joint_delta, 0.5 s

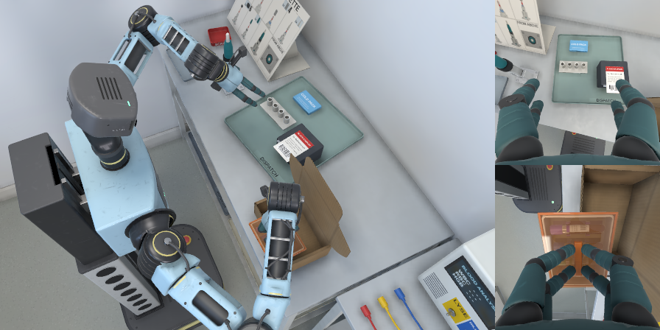R joints 67 70 -50 130 96 -109 56, 361 -257 177, 0 1 -100, 100 3 0, 7, tips 19 -10 130, 19 13 130, -19 13 130, -19 -10 130. L joints 104 48 -75 127 -105 104 -5, 462 162 290, 59 12 -80, 20 -98 0, 108, tips 19 62 131, 19 -62 131, -19 -62 131, -19 62 131. Torso joints 637. Base. Camera 129 -569 1174, 22 46 -86, 90 -43 0

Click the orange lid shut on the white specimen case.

R503496500503501496507493t500507497i500487495m500488495r500512495 L500507502505501499499501t500500500i500499500m500499500r500500500 B516391483
